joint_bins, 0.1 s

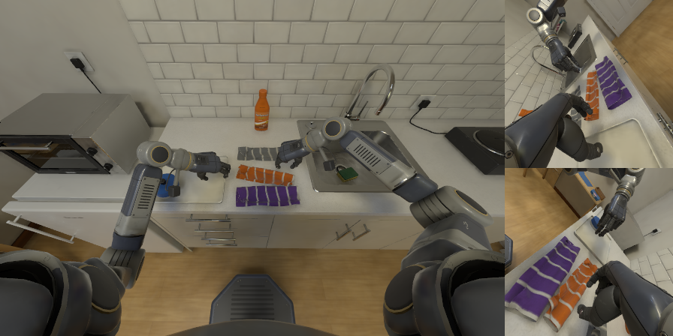R joints 46 68 -80 83 94 -68 -64, 524 -131 1024, 20 0 -98, 1 100 0, 22, tips 15 21 124, 16 73 126, 7 44 74, -10 40 66, -22 39 59. L joints 47 34 -52 103 59 -87 -58, 479 138 1022, 27 -2 -96, -22 97 -8, 57, tips 15 -11 124, 23 -81 125, 6 -84 125, -10 -40 66, -21 -39 60. Torso joints 684. Base. Head 0 52. Camera 110 0 1539, 62 0 -78, 0 -100 0

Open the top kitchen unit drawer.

128 128 128 128 128 128 128 59 128 128 128 128 128 128 128 128 128 128 128 128 128 128 128 141 109 126 143 116 128 129 112 128 128 128 128 127 128 128 126 128 128 128 128 128 128 128 128 128 128 128 128 128
